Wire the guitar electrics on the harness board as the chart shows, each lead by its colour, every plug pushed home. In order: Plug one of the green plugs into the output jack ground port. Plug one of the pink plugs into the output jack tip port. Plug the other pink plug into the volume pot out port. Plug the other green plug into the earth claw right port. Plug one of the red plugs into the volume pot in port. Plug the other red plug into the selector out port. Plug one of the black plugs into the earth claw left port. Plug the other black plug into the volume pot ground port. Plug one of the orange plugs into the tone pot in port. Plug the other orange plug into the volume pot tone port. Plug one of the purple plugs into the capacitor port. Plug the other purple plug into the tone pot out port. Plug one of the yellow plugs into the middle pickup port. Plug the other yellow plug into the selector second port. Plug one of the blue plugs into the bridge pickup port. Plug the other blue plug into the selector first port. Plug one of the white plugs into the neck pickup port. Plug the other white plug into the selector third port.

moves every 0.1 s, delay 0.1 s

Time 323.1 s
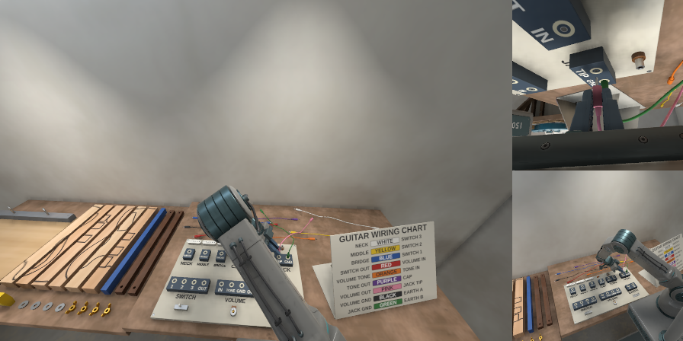C533 R526677359568570477531502595011e485570314

R499507500
R500507500
R501507500
R501506500
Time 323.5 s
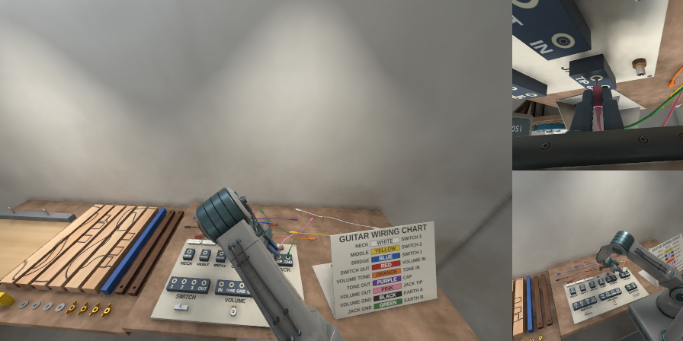C533 R526679359569569477531501595011e484573315

hold
hold
hold
R500502500
R500499501
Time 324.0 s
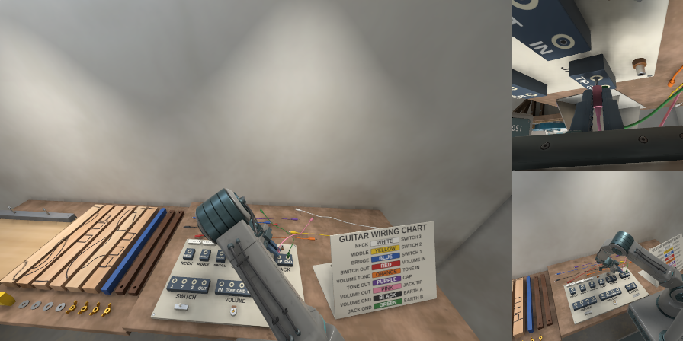C533 R526679359569568477531501595011e484573315

R501498500
R503498499
R503500499
R501502500
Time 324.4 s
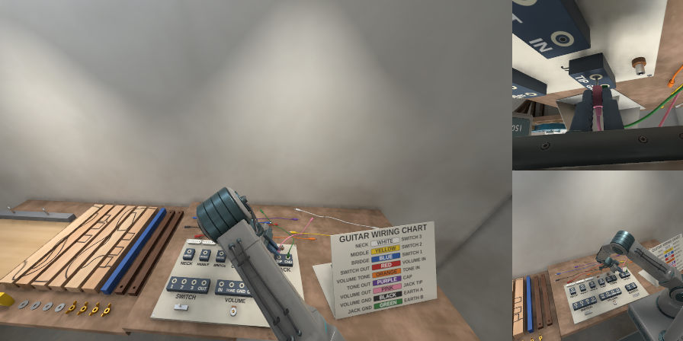C533 R526678359568569477531501595011e484572314

R500505500
R500506499
R500505500
hold
